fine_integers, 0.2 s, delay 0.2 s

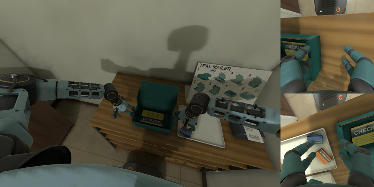R 405 -162 960, 0 0 -100, 32 95 1, 60, tips 19 -38 131, 19 38 131, -19 38 131, -19 -38 131. L 406 173 926, 0 -28 -96, 1 96 -28, 79, tips 19 48 131, 19 -48 131, -19 -48 131, -19 48 131. Base. Camera 125 17 1545, 59 14 -79, 23 -97 0
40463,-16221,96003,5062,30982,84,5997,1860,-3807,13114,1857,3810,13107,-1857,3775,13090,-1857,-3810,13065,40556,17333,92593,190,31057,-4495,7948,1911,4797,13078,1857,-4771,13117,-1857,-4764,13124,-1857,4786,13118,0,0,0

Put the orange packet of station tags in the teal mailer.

43958,-19632,95005,-403,31388,24,5990,1860,-3786,13175,1857,3791,13179,-1857,3840,13093,-1857,-3845,13066,40516,17410,92154,186,31129,-4187,6502,1906,4839,13070,1857,-4263,13246,-1857,-4280,13183,-1857,4760,13072,-6,-12,-2
